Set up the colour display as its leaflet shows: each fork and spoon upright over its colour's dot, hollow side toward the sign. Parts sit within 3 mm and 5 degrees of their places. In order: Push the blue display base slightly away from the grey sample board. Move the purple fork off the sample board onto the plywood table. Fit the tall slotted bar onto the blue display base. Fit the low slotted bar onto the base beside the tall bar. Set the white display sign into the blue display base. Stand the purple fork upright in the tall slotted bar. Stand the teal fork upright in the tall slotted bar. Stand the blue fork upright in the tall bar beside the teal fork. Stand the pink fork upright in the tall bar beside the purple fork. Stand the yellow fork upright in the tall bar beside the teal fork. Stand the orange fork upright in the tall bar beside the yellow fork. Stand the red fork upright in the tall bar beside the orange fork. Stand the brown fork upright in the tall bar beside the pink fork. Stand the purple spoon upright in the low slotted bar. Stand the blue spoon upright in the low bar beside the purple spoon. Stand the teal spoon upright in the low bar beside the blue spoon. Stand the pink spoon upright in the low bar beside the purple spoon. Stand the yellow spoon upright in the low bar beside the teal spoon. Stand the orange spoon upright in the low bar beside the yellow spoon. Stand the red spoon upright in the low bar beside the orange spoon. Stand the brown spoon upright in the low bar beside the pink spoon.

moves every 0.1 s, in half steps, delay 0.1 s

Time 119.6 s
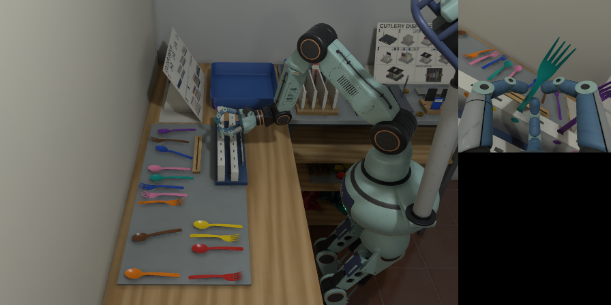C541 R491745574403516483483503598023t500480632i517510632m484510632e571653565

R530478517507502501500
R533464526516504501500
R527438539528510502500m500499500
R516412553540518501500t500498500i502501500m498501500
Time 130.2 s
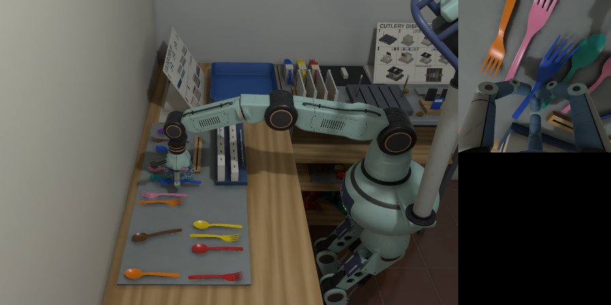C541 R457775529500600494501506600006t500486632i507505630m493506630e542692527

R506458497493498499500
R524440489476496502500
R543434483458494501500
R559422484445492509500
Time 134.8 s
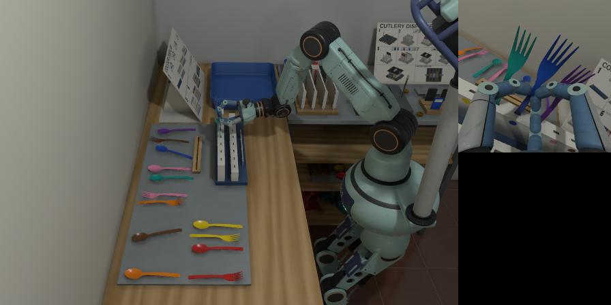C541 R491742585402514486487504599006t500486632i507505630m493506630e574653569

R500512500499504499500
R499510499
R499506499
R499504501
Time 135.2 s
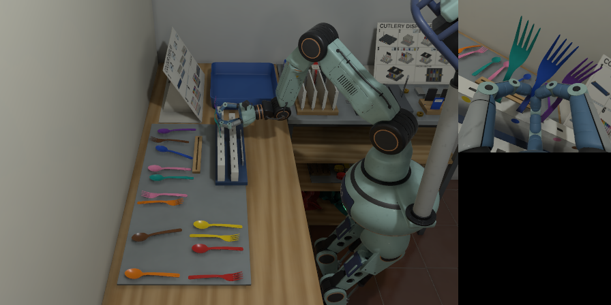C541 R491744585402514488488504599006t500486632i507505630m493506630e573654569

R500504500
R500504500
hold
hold
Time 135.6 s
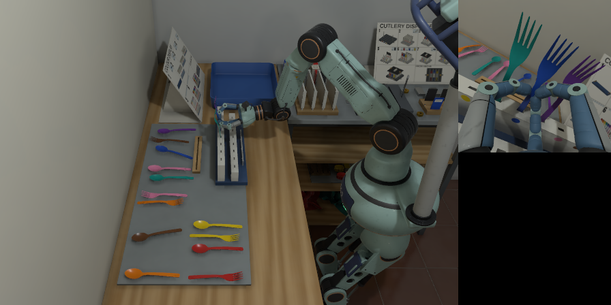C541 R491745585402514488488504599006t500486632i507505630m493506630e572655569

Rt500505497m502497498
Rt500502499i499499499m501499499
Rt500499500i501500500m499500500
Rt500497500i502501500m498501500
Rt500497500i503501500m497501500
hold
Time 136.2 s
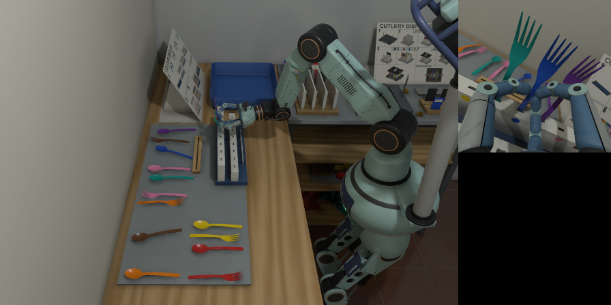C541 R491745585402514488488504599009t500484633i508506630m492507630e572655569

hold
Ri503501501m498501501
Ri504501502m497501502
Ri504501502m496501502
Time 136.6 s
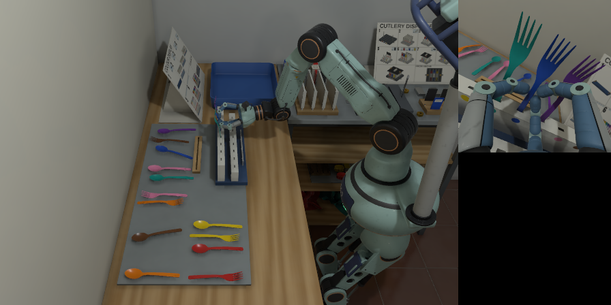C541 R491745585402514488488504599013t500482632i510507630m489508630e572655569

Ri503501502
hold
hold
hold
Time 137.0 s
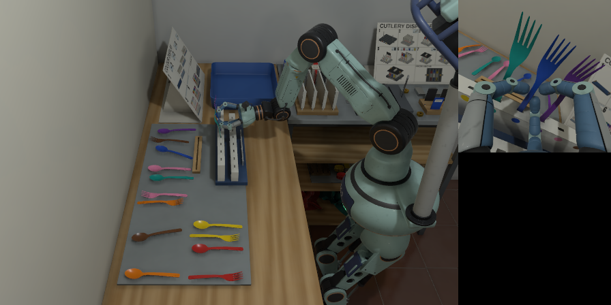C541 R491745585402514488488504599018t500482632i514508632m486509632e572655569

R513498501i501500500
R527496501500498500500
R536492490500492497500
R539490476500486494500t500501500
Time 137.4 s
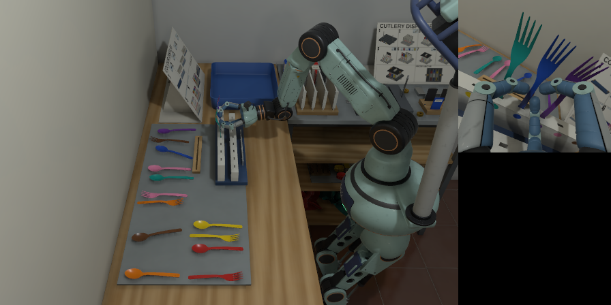C541 R493745585402515488488504599018t500482632i514508632m486509632e574654570

R538490445498474490500
R533490418498460485500t500496500i504503500m495502500
R522490397501448479500
R509490385503440476500
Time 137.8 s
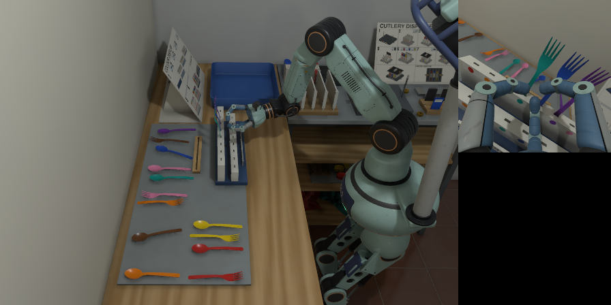C541 R501743574407521469470507595019t500482632i515509632m485509632e578648568

R486488380509438476500t500498500
R465488382516438474500
R447490387520442470500
R434496395523448467500
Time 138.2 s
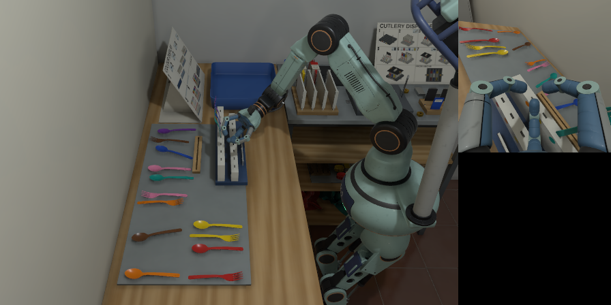C541 R500741547435540436433510574028t500478632i519511632m481511632e576643558

R423508406525462458500
R418522424527478451500
R419532443528496450500
R422540460529510448500
